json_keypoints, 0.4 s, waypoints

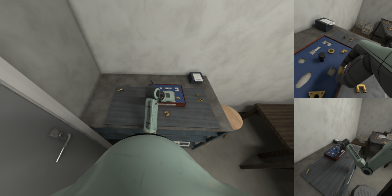R 583 -165 904, 37 1 -93, 7 -100 2, 15, tips 19 32 148, 21 77 150, 8 54 76, -13 51 67. Base. Camera 105 -2 1544, 60 -2 -80, -3 -100 0
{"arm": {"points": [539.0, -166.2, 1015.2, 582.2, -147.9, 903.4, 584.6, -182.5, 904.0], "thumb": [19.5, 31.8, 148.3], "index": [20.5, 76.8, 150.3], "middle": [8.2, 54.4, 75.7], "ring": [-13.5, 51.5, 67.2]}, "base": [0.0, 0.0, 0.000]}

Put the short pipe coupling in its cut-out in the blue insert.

{"arm": {"points": [569.8, -160.8, 1003.1, 615.3, -156.4, 891.7, 613.6, -176.7, 892.1], "thumb": [20.5, 46.7, 144.6], "index": [22.6, 61.3, 146.0], "middle": [8.1, 54.5, 75.9], "ring": [-13.5, 51.1, 67.4]}, "base": [0.0, 0.0, 0.001]}
